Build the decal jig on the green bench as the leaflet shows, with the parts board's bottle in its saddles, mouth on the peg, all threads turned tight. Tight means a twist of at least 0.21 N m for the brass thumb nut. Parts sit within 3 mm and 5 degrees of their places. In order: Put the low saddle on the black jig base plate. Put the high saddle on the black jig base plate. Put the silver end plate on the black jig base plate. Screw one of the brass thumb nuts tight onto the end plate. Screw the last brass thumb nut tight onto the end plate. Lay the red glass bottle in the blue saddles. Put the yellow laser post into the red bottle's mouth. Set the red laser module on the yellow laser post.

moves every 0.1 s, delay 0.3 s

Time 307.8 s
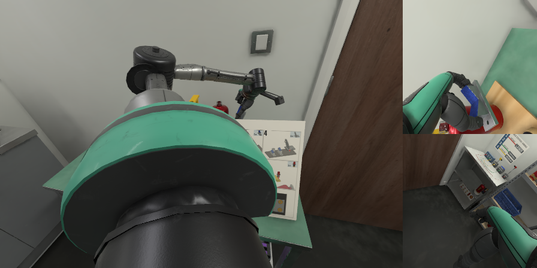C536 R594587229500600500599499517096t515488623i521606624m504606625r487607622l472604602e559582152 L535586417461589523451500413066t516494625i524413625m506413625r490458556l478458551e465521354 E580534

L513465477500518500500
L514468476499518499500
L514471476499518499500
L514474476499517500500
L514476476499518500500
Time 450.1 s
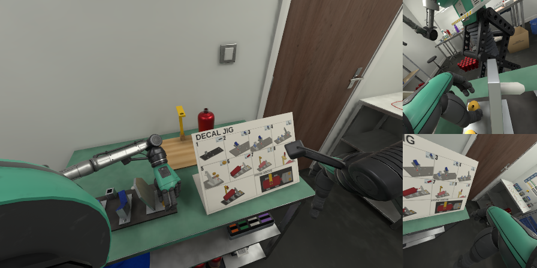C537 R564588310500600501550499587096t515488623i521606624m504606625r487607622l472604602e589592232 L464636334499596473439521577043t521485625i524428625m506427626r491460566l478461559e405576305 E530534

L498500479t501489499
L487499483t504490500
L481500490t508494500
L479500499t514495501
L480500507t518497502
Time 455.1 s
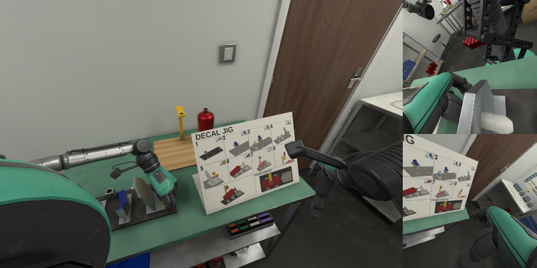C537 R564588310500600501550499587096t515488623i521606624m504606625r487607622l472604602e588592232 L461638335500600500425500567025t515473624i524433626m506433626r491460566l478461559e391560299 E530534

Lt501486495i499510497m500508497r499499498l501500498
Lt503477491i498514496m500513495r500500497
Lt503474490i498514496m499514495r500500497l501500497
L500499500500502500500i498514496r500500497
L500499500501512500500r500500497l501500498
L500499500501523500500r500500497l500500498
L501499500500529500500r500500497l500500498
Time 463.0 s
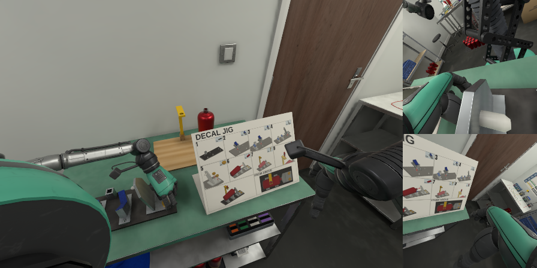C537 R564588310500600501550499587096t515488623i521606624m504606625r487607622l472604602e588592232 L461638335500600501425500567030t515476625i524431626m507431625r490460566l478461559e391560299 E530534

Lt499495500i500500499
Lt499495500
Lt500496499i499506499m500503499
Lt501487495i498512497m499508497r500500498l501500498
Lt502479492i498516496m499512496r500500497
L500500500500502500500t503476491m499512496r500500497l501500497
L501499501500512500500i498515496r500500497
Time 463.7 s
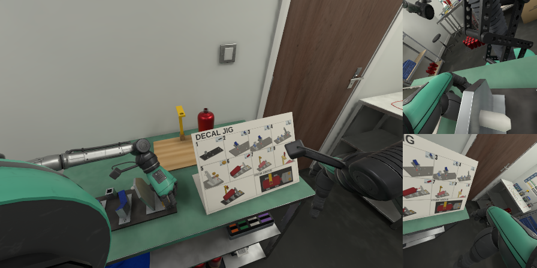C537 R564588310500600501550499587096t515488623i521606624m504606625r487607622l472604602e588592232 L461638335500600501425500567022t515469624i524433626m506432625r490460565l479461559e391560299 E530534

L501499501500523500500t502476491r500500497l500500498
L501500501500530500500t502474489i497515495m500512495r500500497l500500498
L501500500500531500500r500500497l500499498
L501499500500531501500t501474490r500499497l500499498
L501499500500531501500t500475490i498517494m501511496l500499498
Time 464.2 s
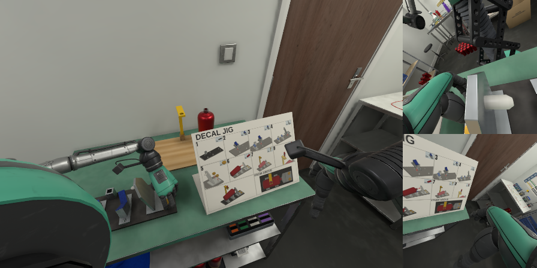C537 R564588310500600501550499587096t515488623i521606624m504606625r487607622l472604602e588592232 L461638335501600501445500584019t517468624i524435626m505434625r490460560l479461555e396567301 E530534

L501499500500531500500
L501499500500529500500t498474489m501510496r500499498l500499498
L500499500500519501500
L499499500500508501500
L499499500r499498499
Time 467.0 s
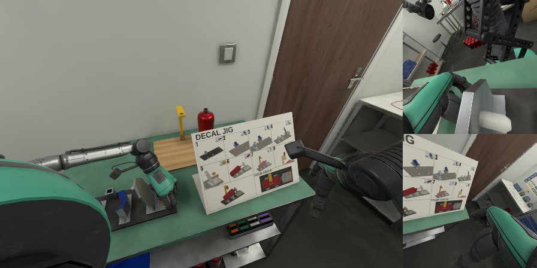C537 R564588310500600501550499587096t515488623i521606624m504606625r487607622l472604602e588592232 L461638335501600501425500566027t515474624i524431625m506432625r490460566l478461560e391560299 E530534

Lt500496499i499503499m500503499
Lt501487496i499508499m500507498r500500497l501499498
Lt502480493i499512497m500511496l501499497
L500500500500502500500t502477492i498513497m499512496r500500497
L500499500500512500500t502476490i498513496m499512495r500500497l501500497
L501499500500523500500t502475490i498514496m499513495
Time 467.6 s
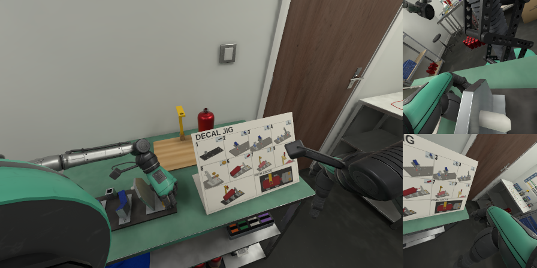C537 R564588310500600501550499587096t515488623i521606624m504606625r487607622l472604602e588592232 L461638335501600501425500566022t516469624i524433625m506432625r490459564l479461559e391560299 E530534

L501499501500530500500i498513496r500500497l500500498
L501499500500531501500t501472488i498515495m500514494r500500497l500500498
L501499500500531501500t500469486i498518494m501514494l500500498
L500499500500531501500t498467484i497520493m501515494r499499497l500499498
L500499499500532500500t496467484i497520493l500499498
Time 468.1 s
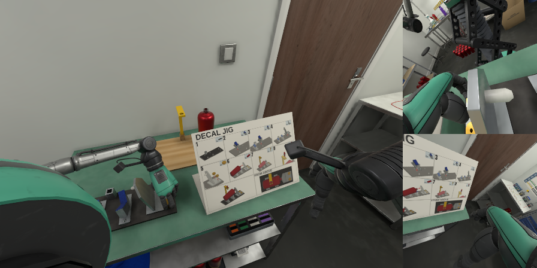C537 R564588310500600501550500587096t515488623i521606624m504606625r487607622l472604602e588592232 L461638335501600500450500587019t519467623i524434625m505435624r491460560l479461555e397569302 E530534

L500499499500530500500t495467484
L499499500500519501500t494467484m501513494r500499499l500499499
L498499500500508501500
Lt491467484r500498499l500499499
hold
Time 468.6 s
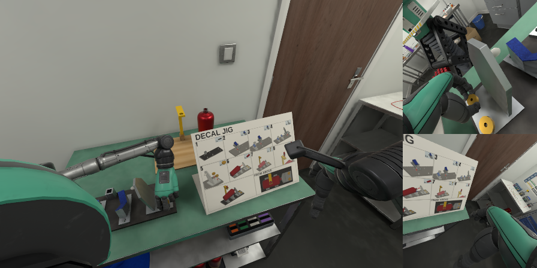C537 R564588310500600501550499587096t515488623i521606624m504606625r487607622l472604602e588592232 L462638335501600500500500600017t524467623i523433625m505437624r490459557l478459552e406575306 E530534

Lt496475490i498516495m500509496
L498498500t496491498i500505499m500503499r500501500
Lt500501500i500499500m500499500l500500501e497493503
L498498500i500499500
L498496500t499502500i500498500m501498500
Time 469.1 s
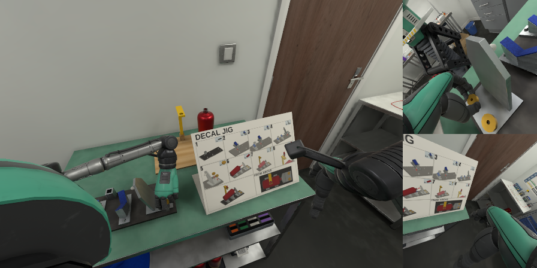C537 R564588310500600501550500587096t515488623i521606624m504606625r487607622l472604602e588592232 L462638335500600500503500600017t524467624i523433625m504437624r490457556l478458551e406575307 E530534

L498489500t499502500i500498500m501498500e496491502
L499481500t498507500i500495500m500495500r500501502
L500477500t495509500i500495500m501493500r500501504l501502503
L501479500t494508501i500497500l501503504
L501486500t494504501i501500500r500501506l501502505
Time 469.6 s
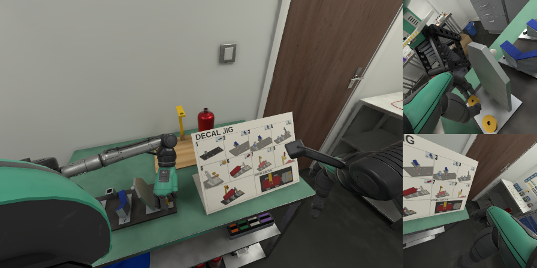C537 R564588310500600501550499587096t515488623i521606624m504606625r487607622l472604602e588592232 L461634335500600501503499600026t523471624i523429626m505432625r490458557l478458552e404571308 E530534

Lt496502500i500501500l500500503
Lr500500504l500499503
Lr500500502l500500502
hold
Lt499504501i500495501m500498501r500500502
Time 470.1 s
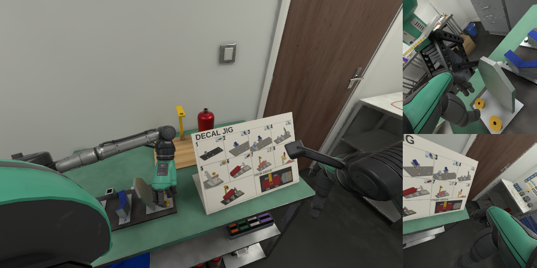C537 R564588310500600501550500587096t515488623i521606624m504606625r487607622l472604602e588592232 L461628335500600500503500600038t516479624i524427626m506426625r490460564l478460558e403569309 E530534

Lt499513502i499485502m500490502r500501514l501502505
Lt499524501i498476501m499479502r498490540l501500526
Lt500526498i498477498m498475500r497461553l497477546
Lt501519496i498484496m498478498r496436538l492441538
Lt501509497r499452515l492438514
Lt500504499i500494498r501476500
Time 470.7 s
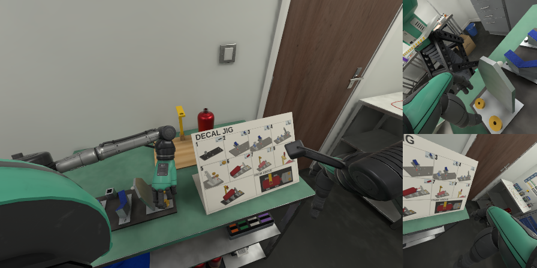C537 R564588310500600501550499587096t515488623i521606624m504606625r487607622l472604602e588592232 L461628335500600500503500600076t515499626i522405627m506410627r489457596l480464578e403569309 E530534

Lr501488498l500486494
hold
Lr500495499
hold
L500499501500497501500
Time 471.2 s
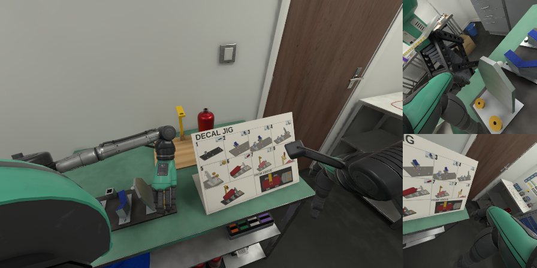C537 R564588310500600501550499587096t515488623i521606624m504606625r487607622l472604602e588592232 L461628335500600500503500600096t515513623i521397625m504393625r488396622l472397603e404569309 E530534

L500499502500494502500
L501499503499490503500
L502499503498486504500
L502499504498483505500
L502499504498483506500
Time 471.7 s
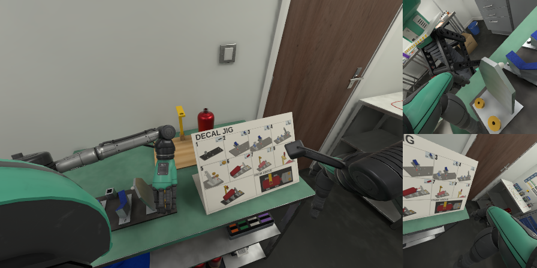C537 R564588310500600501550499587096t515488623i521606624m504606625r487607622l472604602e588592232 L461628336497600500495500600096t515512623i521396625m504393625r487393622l472396602e404569309 E530534

L502500504498483506500
L502499505498482506500
L502499505498482506500
L502499505498482506500
L502499504498483506500
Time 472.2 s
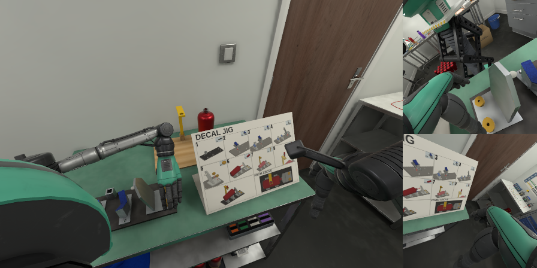C537 R564588310500600501550499587096t515488623i521606624m504606625r487607622l472604602e588592232 L462627338488599494465502594096t515512623i521396625m504393625r487393622l472396602e405570309 E530534

L502499504498483505500
L502499505497482505500
L501499506497482505500
L502499507496483505500
L501499509496483504500
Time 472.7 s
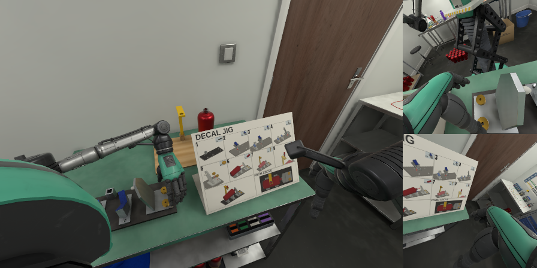C537 R564588310500600501550499587096t515488623i521606624m504606625r487607622l472604602e588592232 L463627340482597485438501578096t515512623i521396625m504393625r487393622l472396602e405570309 E530534

L502498509496483504500
L502498509496483504500
L502498510495483503500
L502498510495482503500
L502498510495482503500
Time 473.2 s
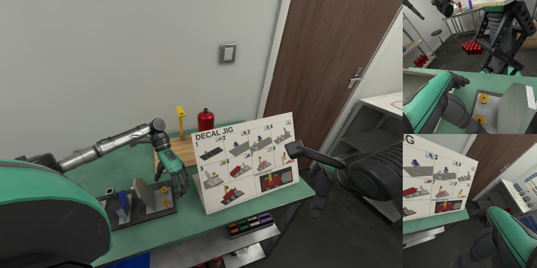C537 R564588310500600501550499587096t515488623i521606624m504606625r487607622l472604602e588592232 L464626344481594472417500556096t515512623i521396625m504393625r487393622l472396602e405571309 E530534

L502498511495483502500
L502498512495483501500
L502498512494483501500
L502498512494483502500
L503497512494483501500
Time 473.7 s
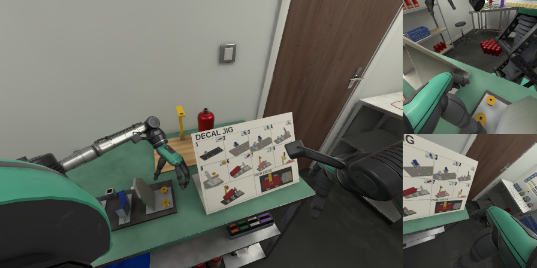C537 R564588310500600501550499587096t515488623i521606624m504606625r487607622l472604602e588592232 L465625349489590458404501527096t515512623i521396625m504393625r487393622l472396602e406572309 E530534

L502497513495483501500e497497500
L502497513495483500500
L502497514494483500500
L502497513494483499500
L502497514494482499500
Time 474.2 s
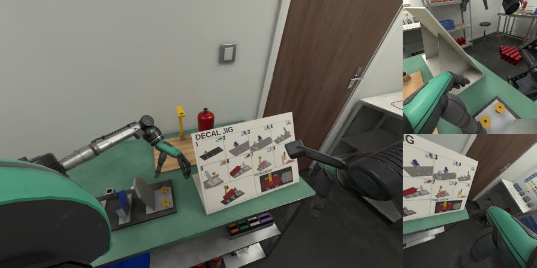C537 R564588310500600501550500587096t515488623i521606624m504606625r487607622l472604602e588592232 L467623355502585447400500497096t515512623i521396625m504393625r487393622l472396602e406571309 E530534

L502497514495482499500
L502497515495482498500
L502496515494482498500
L503496516494483497500
L503496516495483497500
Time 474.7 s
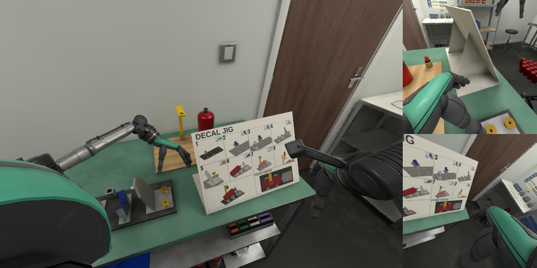C537 R564587310500600501550499587096t515488623i521606624m504606625r487607622l472604602e588591232 L469621362521579442406501466096t515512623i521396625m504393625r487393622l472396602e405571308 E530534

L503497515495483497500
L503496516495482497500
L503497516496482496500
L503496516496483496500
L503496516496483496500e495497496
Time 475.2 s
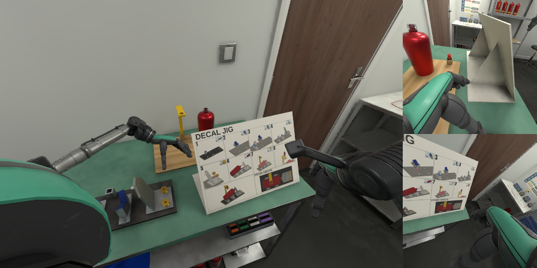C537 R564588310500600501550499587096t515488623i521606624m504606625r487607622l472604602e588591232 L471619370543571444421500439096t515512623i521396625m504393625r488393622l472396602e404572306 E530534

L503496517496483496500
L503496516497483495500
L504496516497483495500
L504497517497483495500
L503496518498482495500
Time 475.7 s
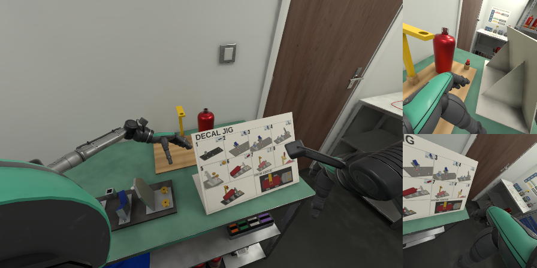C537 R564588310500600501550499587096t515488623i521606624m504606625r487607622l472604602e588592232 L473617380563563456442501418096t515512623i521396625m504393625r487393622l472396602e401572304 E530534

L504497517498482495500
L504497517498482494500
L505497518498483494500
L505497518499483494500
L506497517499482494500
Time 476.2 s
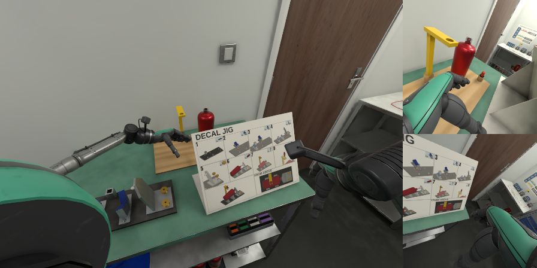C537 R564588310500600501550499587096t515488623i521606624m504606625r487607622l472604602e588592232 L476615389580555475470501405096t515512623i521396625m504393625r487393622l472396602e400574301 E530534

L505498517499482494500
L505498517500483495500
L506498518501483495500
L507499517501483494500
L507499518501482494500
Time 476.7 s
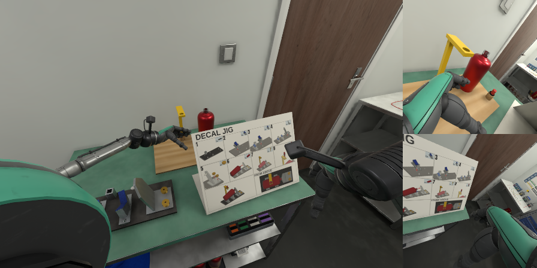C537 R564588310500600501550499587096t515488623i521606624m504606625r487607622l472604602e588592232 L479613399589546500500501400096t515512623i521396625m504393625r487393622l472396602e400575301 E530534

L507499517501482494500
L505498517502483494500e505478521
L503500517502483495500e510492515
L504503517502482495500e514504511
L506502516502483495500
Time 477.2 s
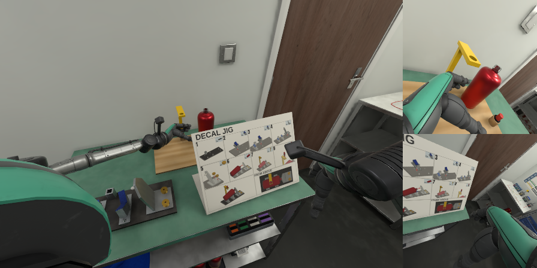C537 R564588310500600501550499587096t515488623i521606624m504606625r487607622l472604602e588592232 L482612409589535529530501405096t515512623i521396625m504393625r488393622l472396602e402567308 E530534

L507503514502484496500
L505502511502487497500
L504501507502491498500
L502501504
hold
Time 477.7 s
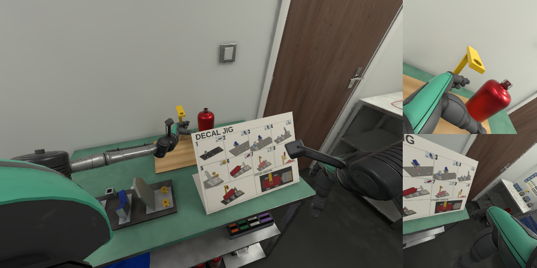C537 R564588310500600501550499587096t515488623i521606624m504606625r487607622l472604602e588592232 L484613418580527554555501417096t515512623i521396625m504393625r488393622l472396602e410571312 E530534

hold
hold
L500500502500499500500
L502502505
L511505512
L521507517
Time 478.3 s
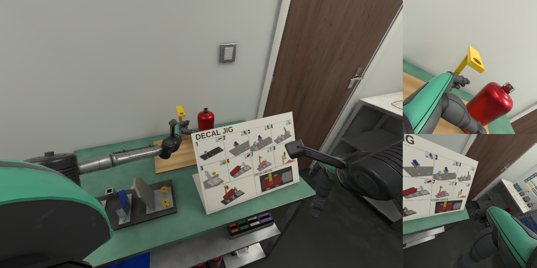C537 R564588310500600501550499587096t515488623i521606624m504606625r487607622l472604602e588592232 L485613419578526557558501419096t515512623i521396625m504393625r488393622l472396602e412573313 E530534

L528509520500499501500
L528509520
L525508517
L518505513500500500500
L510503507
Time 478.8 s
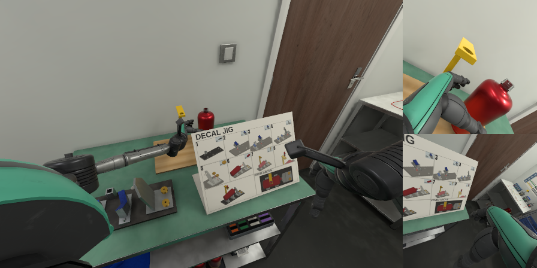C537 R564588310500600501550499587096t515488623i521606624m504606625r487607622l472604602e588592232 L493617427577526558560501420096t515512623i521396625m504393625r488393622l472396602e426578317 E530534

hold
hold
hold
L502500502t500495501i500505500m500505500r500505500l500503502
L504501504
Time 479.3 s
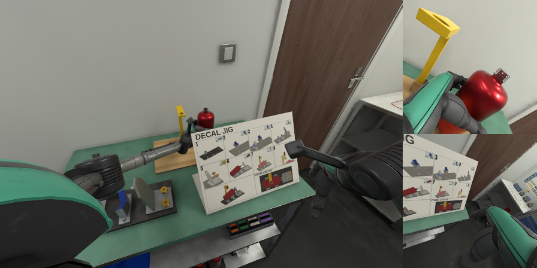C537 R564588310500600501550499587096t515488623i521606624m504606625r487607622l472604602e588592232 L500619431577526558559501420096t515512623i521396625m504393625r488393622l472396602e433580318 E530534

L505501504t500494501m500505500r500505500
L504501502t500493500i500494498m500505500r500505500l500503502
L504501500t500498500m500505500r500505500l500504502
Lm500505500r500505500
Li500497499m500505500r500505500l500502501
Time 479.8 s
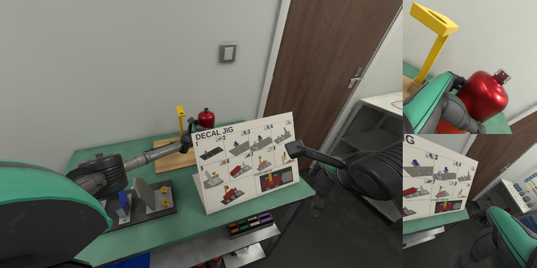C537 R564588310500600501550499587096t515488623i521606624m504606625r487607622l472604602e588592232 L501619433577526558560501420092t515507624i521402627m504399625r488399622l472399604e436580319 E530534

Lm500505500r500505500l500503501
Lm500505500r500505500
L500500500m500505500r500505500
Lt500492501i500501500m500501500r500499500
L500499500t500479502i500507502m500504500
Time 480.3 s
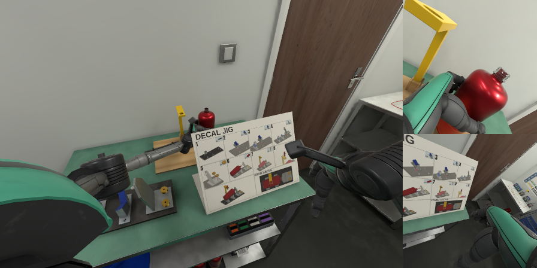C537 R564588310500600501550499587096t515488623i521606624m504606625r487607622l472604602e588592232 L501619433577526558560501420088t515506624i521398626m504407625r488408622l472405607e436580319 E530534

Lt501467501i500512503m500507500r500499500
Lt501465499i500514502m500510499r500503500
Lm500512499r500505500
L499499500i500512502
L499496500i500509502m500513499
L499492500
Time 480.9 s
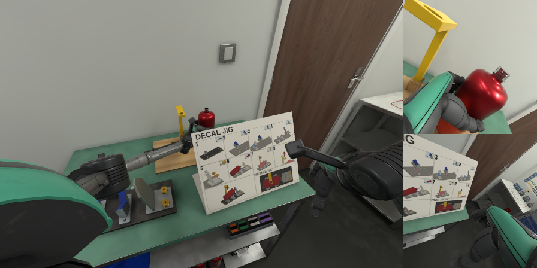C537 R564588310500600501550499587096t515488623i521606624m504606625r487607622l472604602e588592232 L502619433577526558559501420080t515501625i521404627m504408625r488407622l472406607e436580319 E530534

L500487500
L500485500t503467499i500513502m501512499
L500489499
L500494499
hold
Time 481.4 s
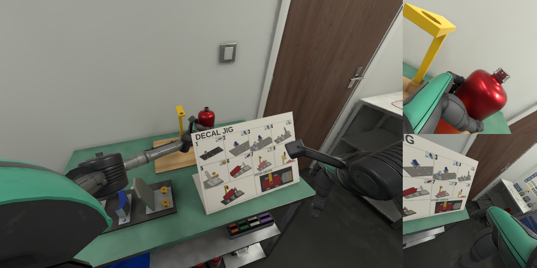C537 R564588310500600501550500587096t515488623i521606624m504606625r487607622l472604602e588591231 L501616432577526558560501420082t513501624i520402627m503408625r487408621l472406607e434579319 E530534

hold
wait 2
L500497499
hold
hold
Lt504467499i500509502
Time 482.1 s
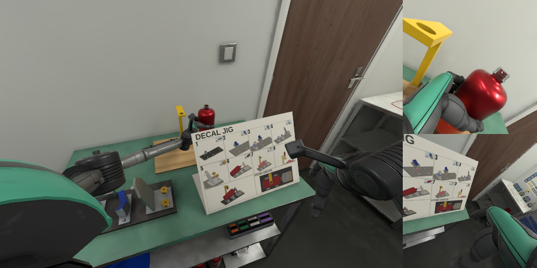C537 R564588310500600501550500587096t515488623i521606624m504606625r487607622l472604602e588592232 L501615432577526558560501420080t514501625i520404627m504408625r487407621l472406607e434578319 E530534

hold
L501498498
L503498492
L505498485500501501500
L503496473499504502500
L498493464499506503500
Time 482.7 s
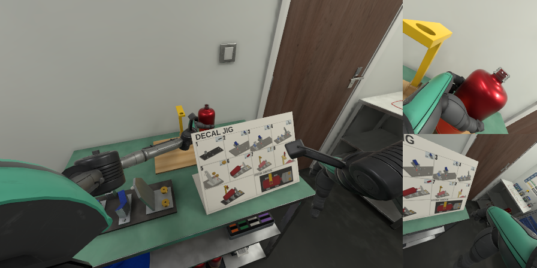C537 R564588310500600501550500587096t515488623i521606624m504606625r487607622l472604602e588592232 L502614432577526558560501420082t514501625i520402626m504408625r487408621l472406607e433578319 E530534

L488489458499508504500
L477487458498510504500t504467499i500513502m500512499r500503501
L468485461498511504500e448466485
L464485464499511504500e452461483
L461485467499511505500t503467499i501509502r500504500
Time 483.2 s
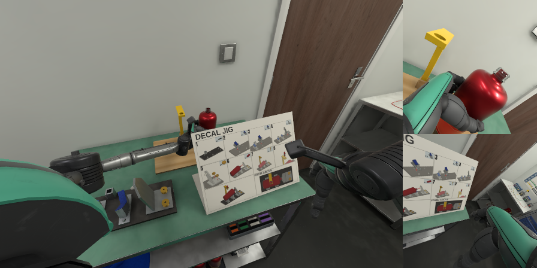C537 R564588310500600501550500587096t515488623i521606624m504606625r487607622l472604602e588591232 L500612416580531551553502415082t515501625i520402627m504408625r487408621l472406607e414572315 E530534

L460486468499510505500
L459486469499510505500
L459486469499510505500
L458486470498509506500
L457487471498508507500
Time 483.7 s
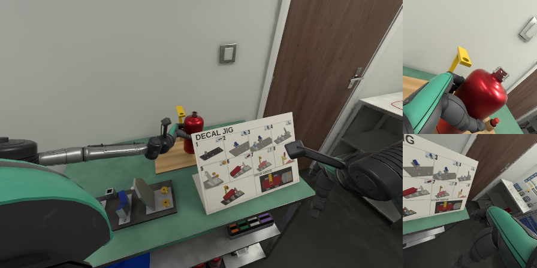C537 R564588310500600501550500587096t515488623i521606624m504606625r487607622l472604602e588592231 L482606398585539535537504407082t516501625i520401626m503408625r487408622l472406607e393552305 E530534

L456488471498508507500t501467499i500513502r501504500
L456488471498507507500
L456489471498506508500
L457490471497505508500i501509502
L457491471497505509500
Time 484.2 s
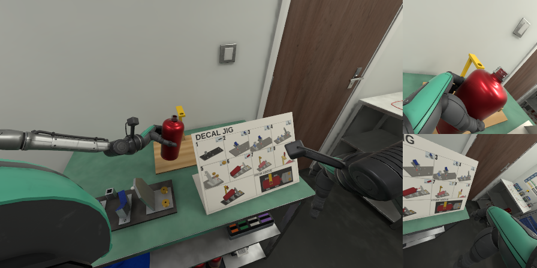C537 R564588310500600501550500587096t515488623i521606624m504606625r487607622l472604602e588592231 L461601382584549522522505403081t515501625i520403627m503408625r487408622l472406607e386526295 E530534

L457492472497504509500
L457494472496503510500
L457496471495502510500
L457497471495501511500
L457499471495501512500
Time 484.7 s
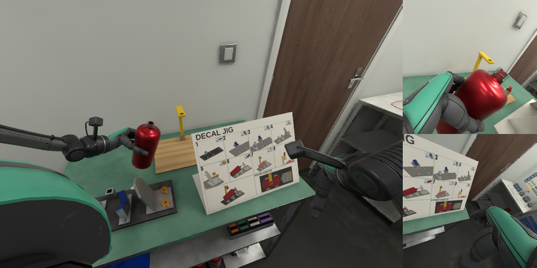C537 R564588310500600501550500587096t515488623i521606624m504606625r487607622l472604602e589592232 L439598368577562513515503401082t515501625i521402627m504408625r487408622l472406607e389505285 E530534

L458501471493500514500
L459504471492499515500
L463507473492498516500
L467509474491498516500
L473512475491498516500
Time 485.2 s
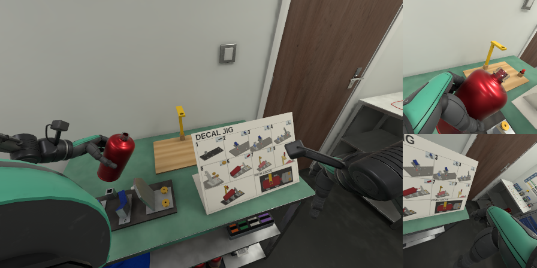C537 R564588310500600501550499587096t515488623i521606624m504606625r487607622l472604602e589592232 L418599353563578505514496401082t515501625i521402627m504408625r487408622l472406607e398491281 E530534

L479514477491498515500
L487516479491499515500
L493517480490500516500
L501518481491501516500
L508520481491502515500
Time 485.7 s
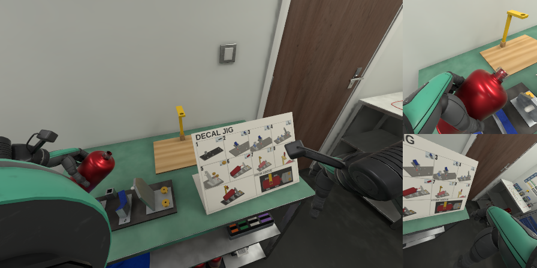C537 R564588310500600501550499587096t515488623i521606624m504606625r487607622l472604602e589592232 L403606340540591495520486403082t515501625i521402627m504408625r488408622l472406607e402487281 E530534

L516522481491503514500e462534463
L520521482492504514500e468537474
L519515488495504512500
L514509493497503508500
L508503497498502504500
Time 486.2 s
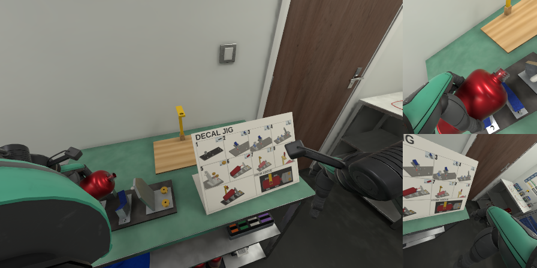C537 R564588310500600501550500587096t515488623i521606624m504606625r487607622l472604602e589592232 L405618330515597479523476406082t515501625i521402627m504408625r488408622l472406607e389498268 E530534

hold
hold
hold
hold
hold
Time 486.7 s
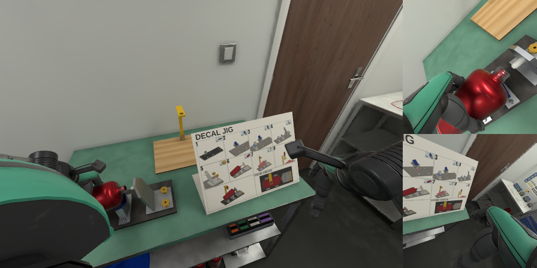C537 R564588310500600501550500587096t515488623i521606624m504606625r487607622l472604602e588592232 L409621327505597475521474406082t516501625i521402627m504408625r488408622l472406607e386502268 E530534

L501499500
hold
L500499500t500468499m500512500
hold
hold
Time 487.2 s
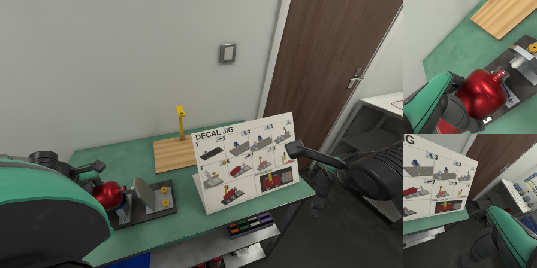C537 R564588310500600501550500587096t515488623i521606624m504606625r487607622l472604602e588592232 L409621327505597475521474406082t516501625i521402627m504408625r488408622l472406607e386502269 E530534

L502500500
L504501501500501501500
L506502502500502501500
L508502503501503500500
L509500503
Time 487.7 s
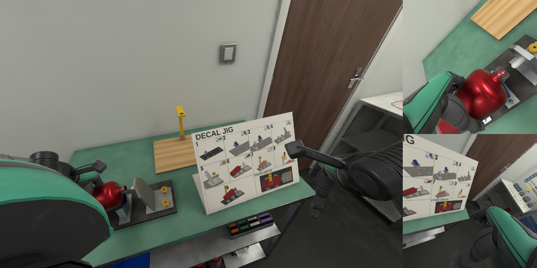C537 R564588310500600501550499587096t515488623i521606624m504606625r487607622l472604602e589592232 L409622327505597475521474406082t515501625i521402627m504408626r488408622l472406607e386503269 E530534

L510497503
L510496503
L510496502
L509496502
L507497501
